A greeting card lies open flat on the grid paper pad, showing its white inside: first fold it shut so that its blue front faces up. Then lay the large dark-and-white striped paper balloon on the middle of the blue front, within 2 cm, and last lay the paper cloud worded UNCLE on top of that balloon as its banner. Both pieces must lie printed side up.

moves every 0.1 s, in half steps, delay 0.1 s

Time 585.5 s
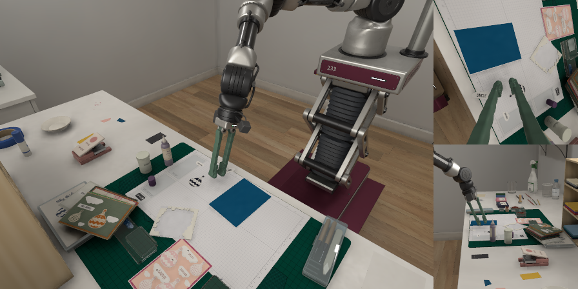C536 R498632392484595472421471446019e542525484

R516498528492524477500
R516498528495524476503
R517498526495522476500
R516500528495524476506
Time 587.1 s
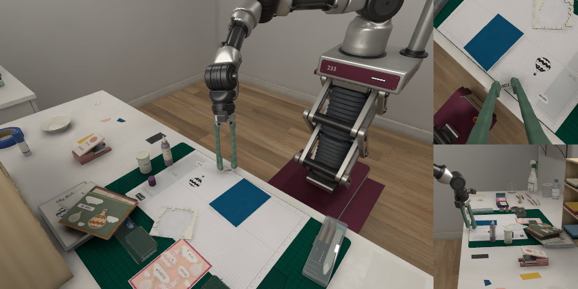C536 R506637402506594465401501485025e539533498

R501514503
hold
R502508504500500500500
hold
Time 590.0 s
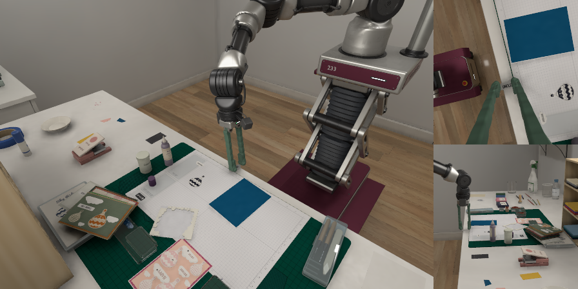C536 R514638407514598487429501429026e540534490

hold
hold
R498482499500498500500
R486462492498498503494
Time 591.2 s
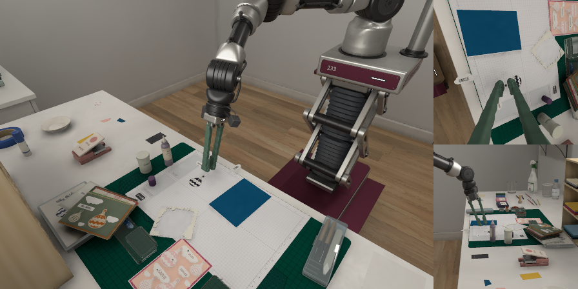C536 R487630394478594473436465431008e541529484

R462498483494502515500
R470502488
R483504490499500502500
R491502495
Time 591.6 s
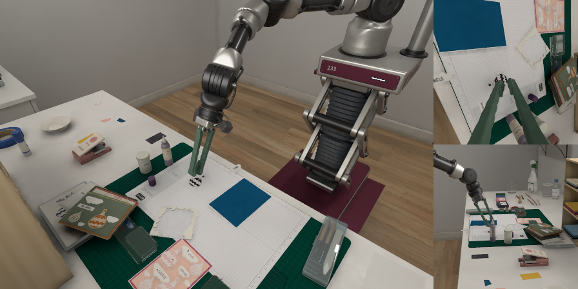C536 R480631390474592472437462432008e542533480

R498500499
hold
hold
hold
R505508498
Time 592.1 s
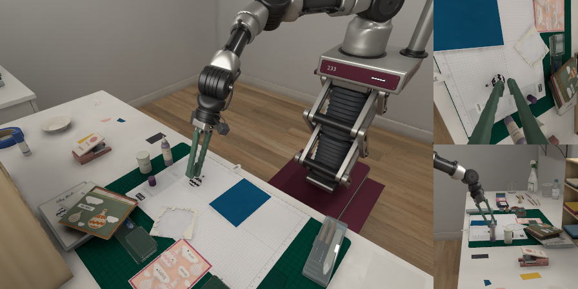C536 R480631390474592471437461432008e542534480

R506522497
R506528497
R504522500
R505512503
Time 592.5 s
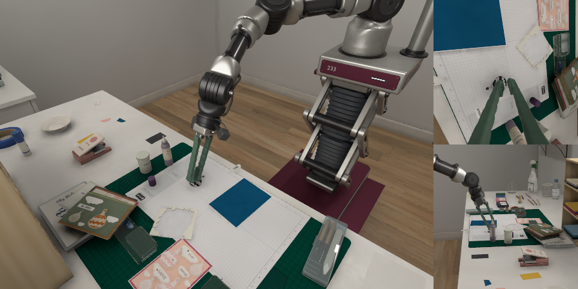C536 R480637389474592472437462432008e543538478

hold
hold
R509502505
R514504512
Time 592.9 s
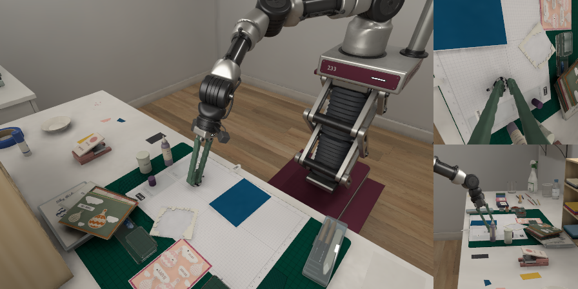C536 R480637389474592471437461433007e543538478

R523506520
R533508530
R537508537
R538510538
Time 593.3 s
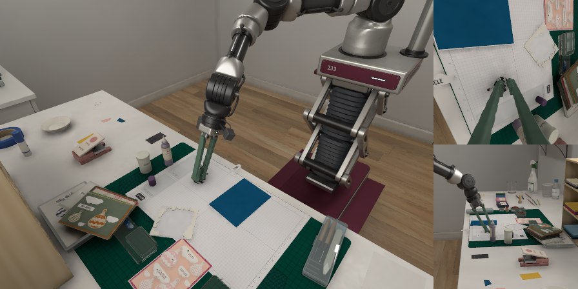C536 R485637395473592471438460433006e541532484

R538510538507500492500
R538512538516500484500
R537512537524500479500
R538514538525500475500
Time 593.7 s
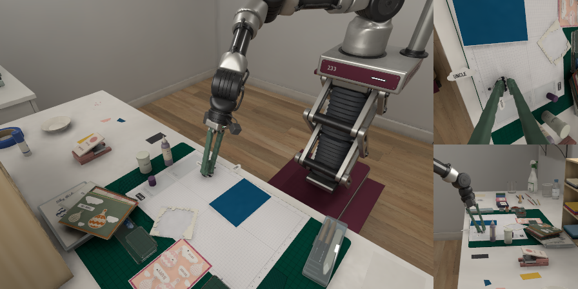C536 R491637401481596480435472430006e541530486

R542514540526500474500
R542514540525500475500
R542514540524500479500
R540512539519500483500
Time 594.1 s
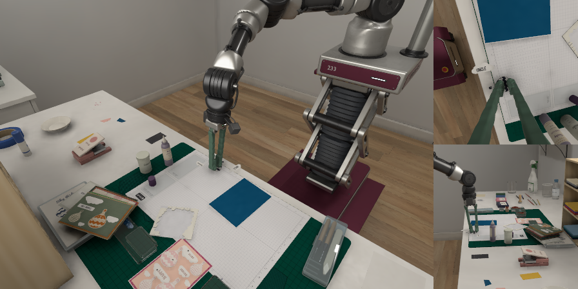C536 R498638408497600497432495427007e542533481

R538510538512500486500
R532510529
R523510520
R514510512
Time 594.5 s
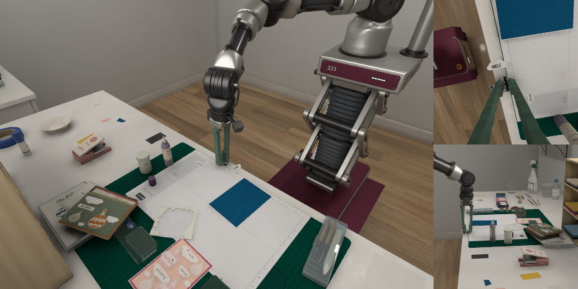C536 R503638414502600501432502427009e541531483

hold
hold
R506506506500500500500
R503490502492500509500
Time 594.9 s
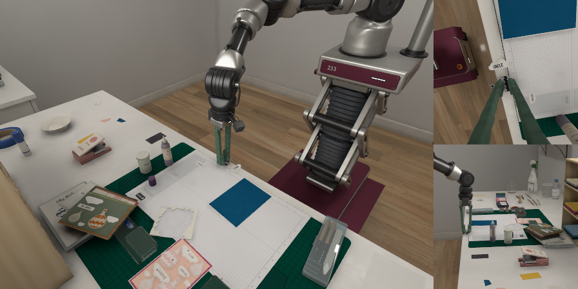C536 R503638414501600501432502427009e541531484

R502472501479500520509
R502464504472500525500
R507470508471500527519
R510482510472500525500
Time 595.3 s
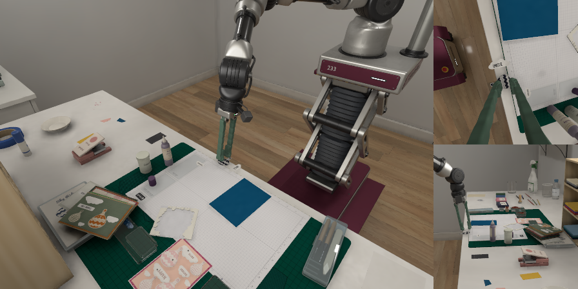C536 R503633415484597484434477429029e541518497

R514488512472500525500
R519494520475500523500
R526502524478500518500e497510521
R524510523481500517500
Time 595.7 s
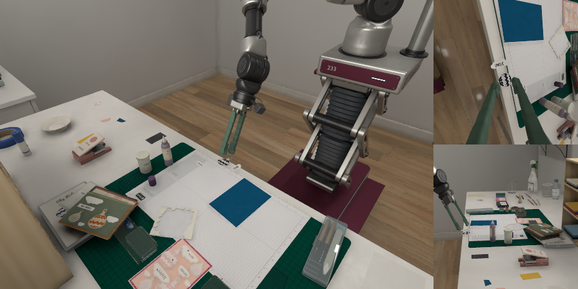C536 R506632418467587465440452436029e541512506

R522514522476498521500
R517516519475498525500
R513518514471500527500
R508520507471500527500
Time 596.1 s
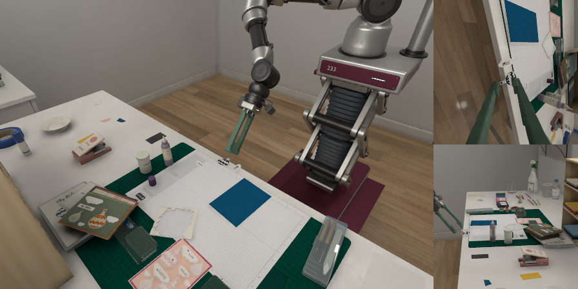C536 R509635421455574451449433446029e540534528

R502520501471500527500
R498518499473500528500
R495512497472500530500e542636531
R494506494473500528500e539612513
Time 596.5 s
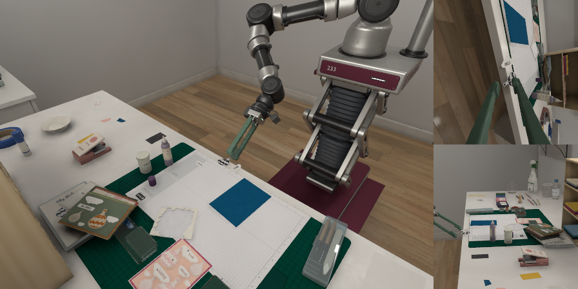C536 R508639421442552438464415462029e548563542

R495502493475500523500e526578494
R493498492480500519500e516554484
R496498495489498512500e506532478
hold
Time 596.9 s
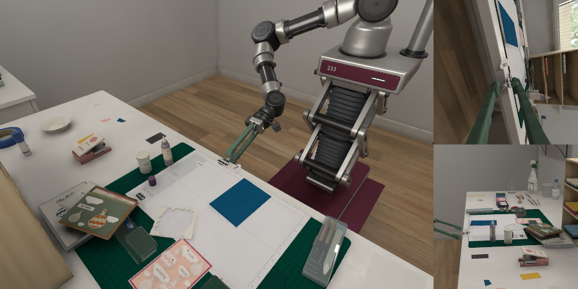C536 R507639419436535431477406475029e554575544

hold
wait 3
R500500500
R497502498e487500470
R492502498e485498466
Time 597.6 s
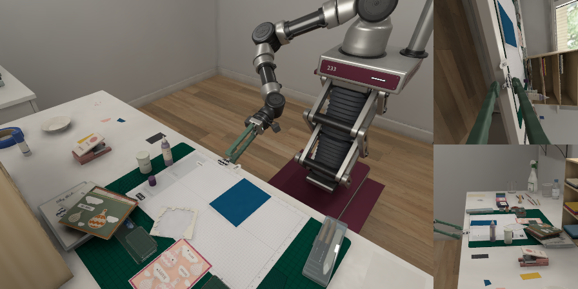C536 R507639419436534431477406475029e553575544

R490502497e483494465
R494500494e481492461
R495498493e482492460
R494500494e482492460
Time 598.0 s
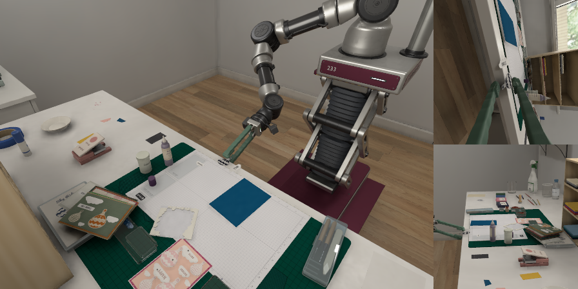C536 R504640417436534431477406475029e551573541

R502498501e492502477
R501498503
hold
hold
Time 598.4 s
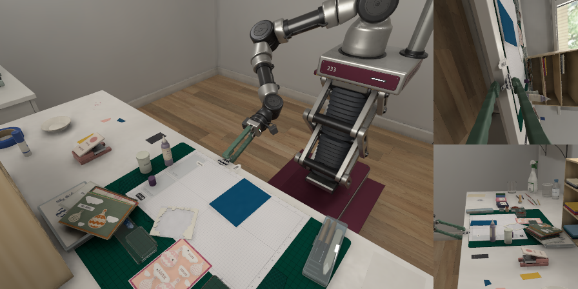C536 R504640417436535431477406475029e551572541

hold
hold
R502498501500500500491
R502496504e491498476
R504492505500500500480e487490474
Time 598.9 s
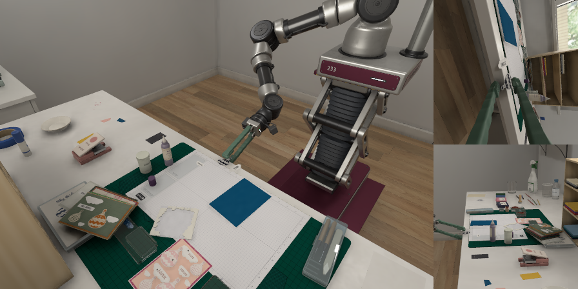C536 R505640418436535431476406474016e551572541

R504490505e483484470
R503490502499500502491e483484470
R503494502
R503494502
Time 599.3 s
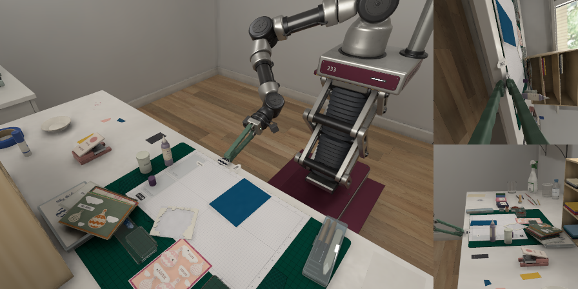C536 R505638418436534431477406475000e549568540

R503496502
R503492502
R503476502
R502462504
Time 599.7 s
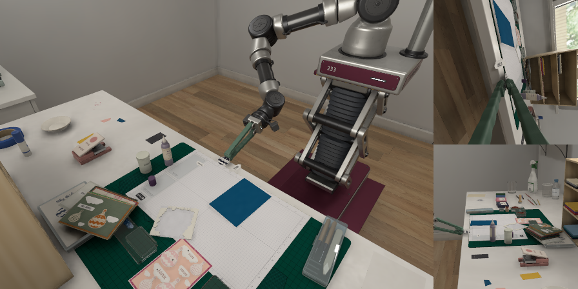C536 R505635418436534431477406475000e548566540

R501464503
R501474503
R502484501
hold
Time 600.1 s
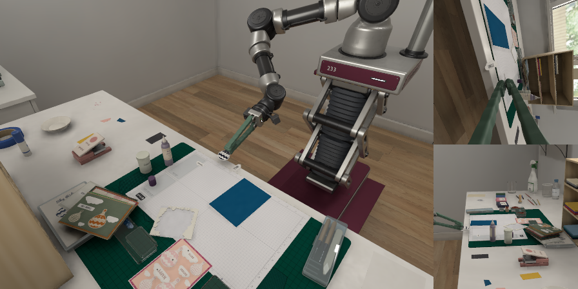C536 R505630418436534431477406475000e547561541

hold
hold
R506498473505502496500
R509498443509504492500
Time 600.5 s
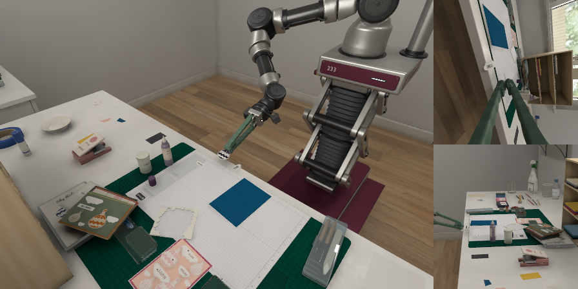C536 R506629414436537432475407473000e546560538

R513498420513504489500
R514496414514504487500
R515494412515506486500
R516496415515506486500e487464366
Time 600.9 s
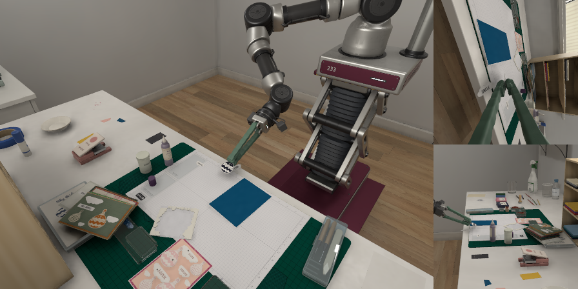C536 R508629398438548438466412466000e540550514

R515496421512504486500e497472376
R513496429511504488500e503474385
R511498440510502490500e508482401
R511504449509502492500
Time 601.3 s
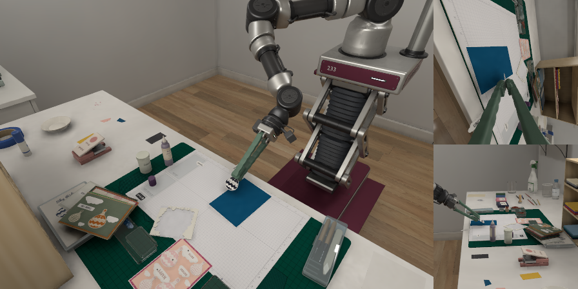C536 R511629382441559445458419459000e540543494

R508508461506502494500
R508512470
R506512481
R503510490
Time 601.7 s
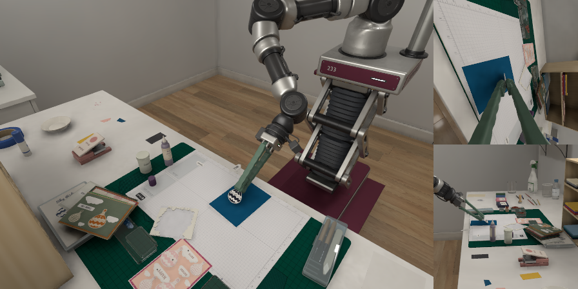C536 R512632374442562447455421457000e541543485

R503506499
hold
hold
R502498501
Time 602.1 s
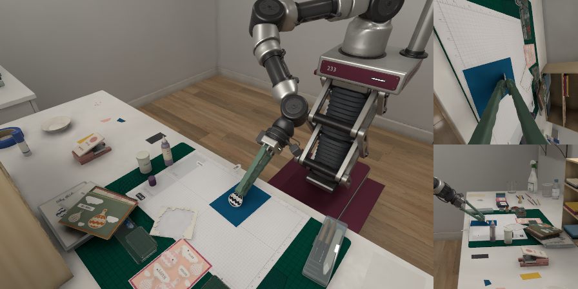C536 R512633374442562447455421457000e541544485

R502498501500500500510
hold
R502498504500500500507
R508498509
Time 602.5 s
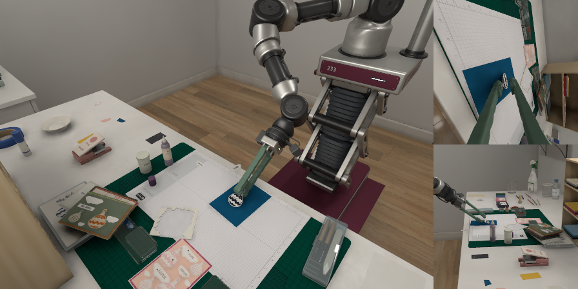C536 R512633374442562447455421457011e541544485

R516498516
R520498521
R525498525500500500505
R531496534e500514509
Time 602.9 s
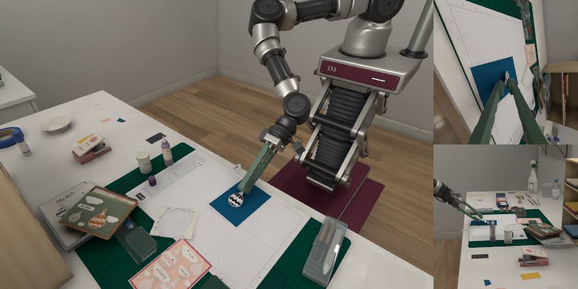C536 R516633378442562447455421457012e541544488

R532494548499498502507
R522494570495496504500
R508496587494494506506
R501498595494494506500
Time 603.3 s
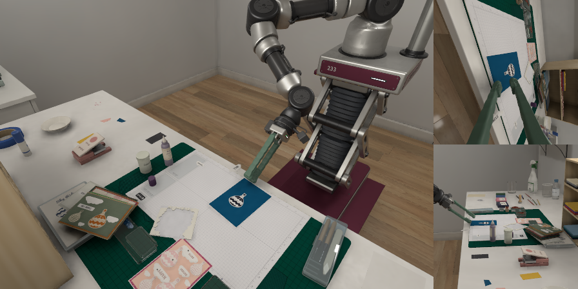C536 R520632392442559444458419458025e539545502

R499498594492494507504
R499504582491494508500e509536586
R499514571490494510500
R497530549485496514500
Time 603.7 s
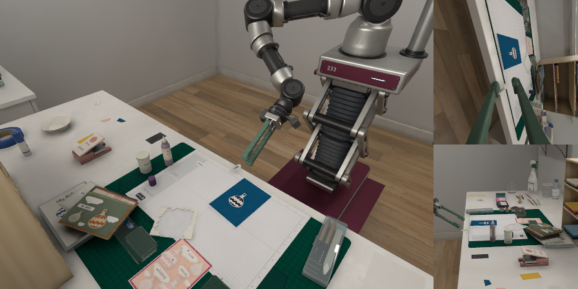C536 R519633409441551437465414462029e541551524

R495540529481500517500
R491534508484500516500e521582503
R487522495488500514500e510552478
R487510490492500507500e499522465
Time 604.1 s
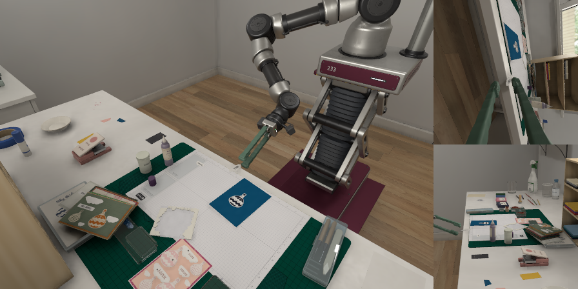C536 R517640412437537432475407473029e546566530

R492502491496500502500e494506462
Re493500468
hold
hold
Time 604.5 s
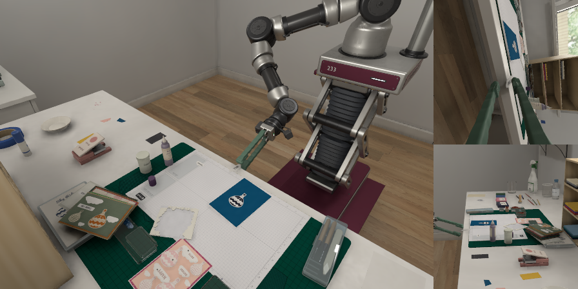C536 R515640411436535431476406474029e545566528

hold
R500498500
R497498498
R495496497
R493494496
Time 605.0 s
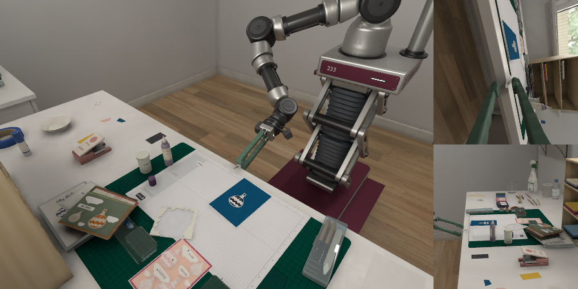C536 R514640410436535431476406474029e545566528

R494494494
R494498494
R494498494
R494498494
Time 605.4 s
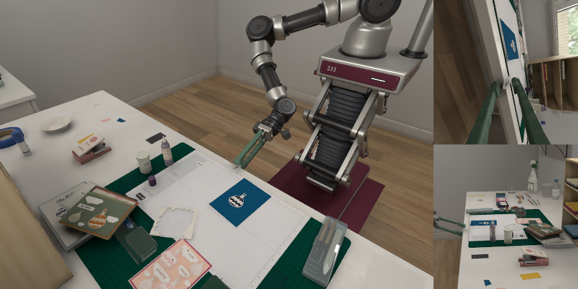C536 R513640409436535431476406474029e544565526

R502498501
hold
hold
hold
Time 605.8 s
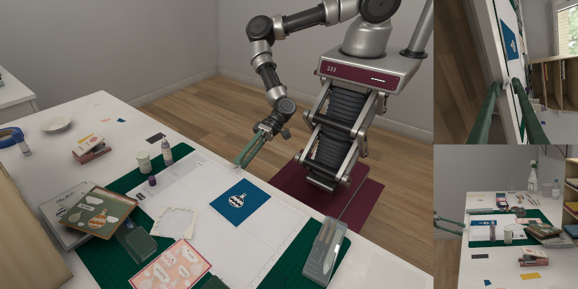C536 R513640409436535431476406474029e544565526

hold
hold
R502496504499500502491
R504492505499500502480
R506492506
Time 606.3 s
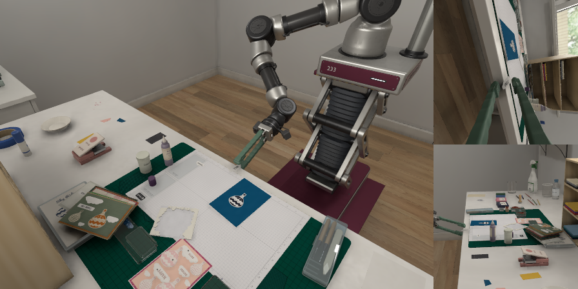C536 R514639409436535431477406474016e545565527

R504490505500500500484
R502494504500500500500
R502494501
R503492502
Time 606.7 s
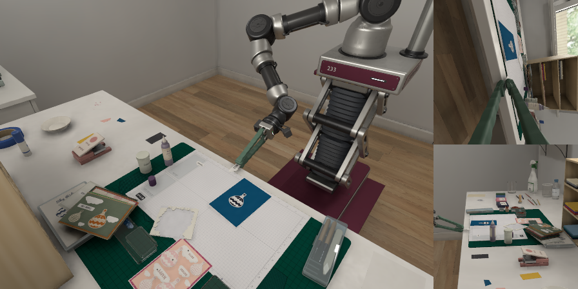C536 R514638410436534431477406475000e544564528

R503486502
R501474503
R501464503
R502464501
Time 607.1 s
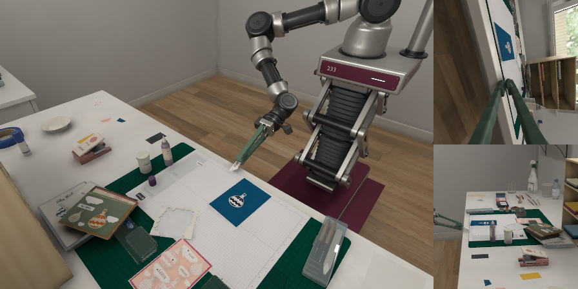C536 R514633410436535431477406475000e543560528

R502472501
R502484501
hold
hold
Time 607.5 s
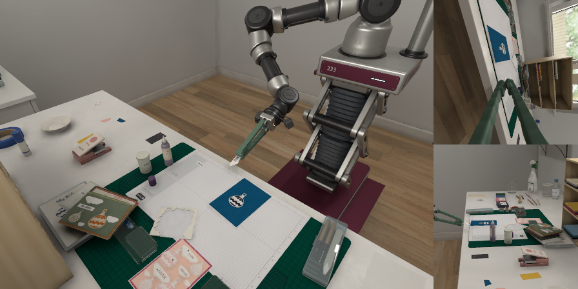C536 R514629410436534431477406475000e543557528

hold
hold
hold
R501500503
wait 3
R501496487500514496500
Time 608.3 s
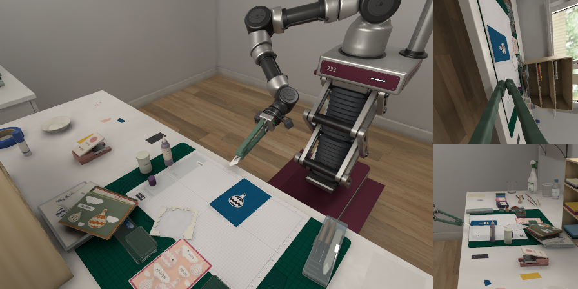C536 R514629410436534431477406475000e543557529

R498496471499528493500
R497498464502536492500
R498496467503536490500
R500496468503536490500
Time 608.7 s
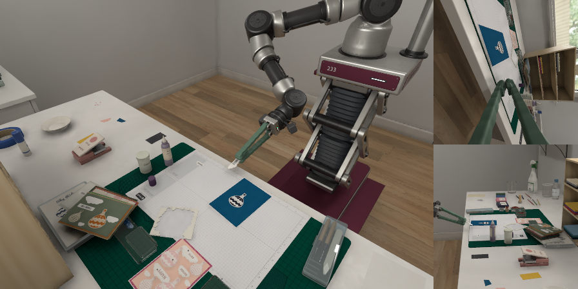C536 R513629404426539445467408479000e542561513

R500496468503534490500e506518393
R501496466502534492500e508504385
R499494465500536491500e514506386
R500496468500534491500e521514395
